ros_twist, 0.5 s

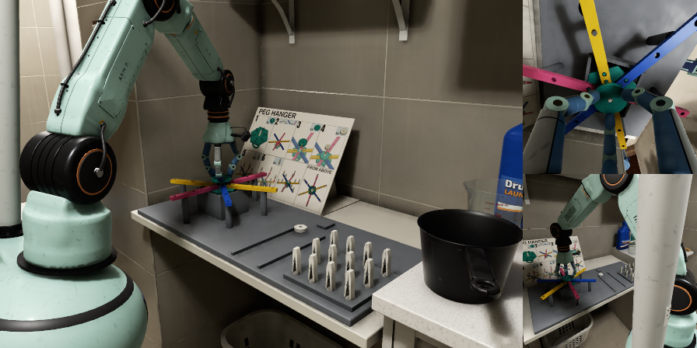R 442 191 131, -1 0 -100, -97 25 1, 38, tips 0 -25 146, 24 14 147, -25 14 147. Base. Camera -288 -783 479, 65 71 -28, 73 -68 -2

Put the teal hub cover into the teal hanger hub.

twist: {linear: {x: 0.000, y: 0.000, z: -0.023}, angular: {x: 0.00, y: 0.00, z: 0.00}}
gripper: {position: 0.023}
thumb: {thumb_x: 0.000, thumb_y: 0.000, thumb_z: 0.000}
index: {index_x: 0.000, index_y: 0.000, index_z: 0.000}
middle: {middle_x: 0.000, middle_y: 0.000, middle_z: 0.000}
cmd_vel: {linear: {x: 0.000, y: 0.000}, angular: {z: 0.000}}
